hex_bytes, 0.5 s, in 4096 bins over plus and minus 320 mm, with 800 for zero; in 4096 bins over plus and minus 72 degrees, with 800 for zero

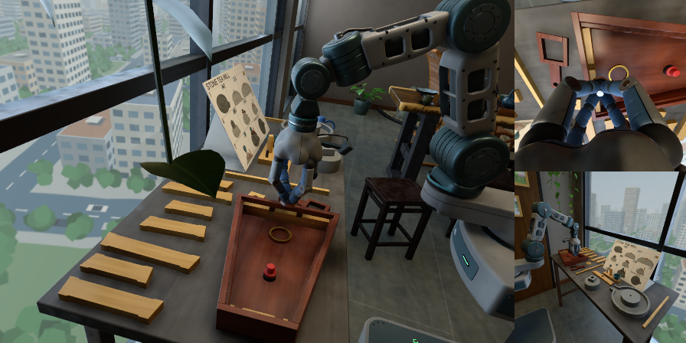R 115 377 632, 0 100 0, -89 0 -45, 8, tips 0 -13 157, 13 0 157, 0 14 157, -14 0 157. Base. Camera 482, 5 46 89, 100 -10 0

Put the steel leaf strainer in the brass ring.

8BA8B286B800800800FFF800800800800800800800800800800800800800800800
